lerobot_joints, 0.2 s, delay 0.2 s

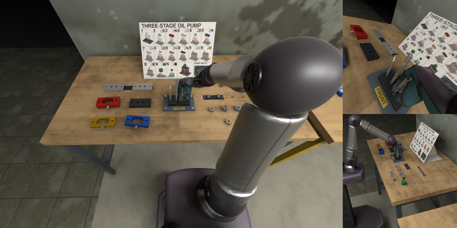R joints -1 17 -2 110 53 39 -69, 504 109 59, -12 19 -98, 83 55 0, 21, tips 15 29 124, 21 65 125, 3 66 126, -12 59 122, -28 61 109. Torso joints 570. Camera 14 155 595, 57 1 -82, 2 -100 0
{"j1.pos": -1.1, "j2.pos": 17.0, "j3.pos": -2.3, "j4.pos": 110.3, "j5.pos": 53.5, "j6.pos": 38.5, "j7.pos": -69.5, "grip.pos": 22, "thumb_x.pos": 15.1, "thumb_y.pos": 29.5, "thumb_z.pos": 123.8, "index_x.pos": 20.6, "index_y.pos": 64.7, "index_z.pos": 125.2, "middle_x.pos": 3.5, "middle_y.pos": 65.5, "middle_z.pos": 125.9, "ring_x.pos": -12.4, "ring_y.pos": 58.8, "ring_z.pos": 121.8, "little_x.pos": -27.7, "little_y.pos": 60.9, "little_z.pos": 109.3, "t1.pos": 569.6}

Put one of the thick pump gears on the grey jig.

{"j1.pos": -1.2, "j2.pos": 16.9, "j3.pos": -2.4, "j4.pos": 110.4, "j5.pos": 53.2, "j6.pos": 38.7, "j7.pos": -69.2, "grip.pos": 33, "thumb_x.pos": 15.4, "thumb_y.pos": 21.3, "thumb_z.pos": 124.2, "index_x.pos": 20.6, "index_y.pos": 72.9, "index_z.pos": 125.7, "middle_x.pos": 4.1, "middle_y.pos": 73.7, "middle_z.pos": 125.8, "ring_x.pos": -12.4, "ring_y.pos": 66.9, "ring_z.pos": 121.8, "little_x.pos": -28.2, "little_y.pos": 70.6, "little_z.pos": 109.3, "t1.pos": 569.7}
